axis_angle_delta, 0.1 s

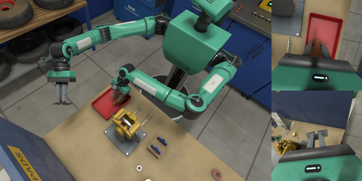R 856 -220 293, 60 59 -54, 52 -80 -29, 14. L 611 -134 86, 39 -1 -92, -1 -100 0, 34. Base. Camera 902 182 909, -43 -28 -86, -66 74 9

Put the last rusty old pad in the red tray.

right position: 0.0 0.0 0.0; gripper: 0.0
left position: 0.0 1.8 5.0; rotation: 0.01 -1.00 0.00 6.4
base: 0.0 0.0 0.0
